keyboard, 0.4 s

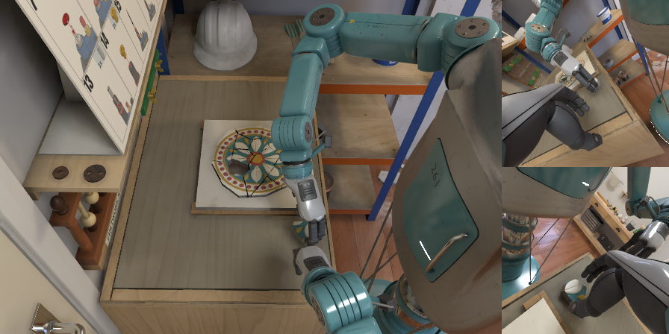R 134 795 463, 0 100 0, 28 0 -96, 51, tips 15 14 125, 21 80 125, 4 80 126. L 122 755 310, 0 100 0, 22 0 -98, 50, tips 15 -14 125, 21 -79 126, 4 -79 125. Base. Camera 842, 1 79 62, 100 -1 0

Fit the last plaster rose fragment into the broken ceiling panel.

R> f12 x13 thumb 0 5 0 index 0 -7 0 middle 0 -7 0
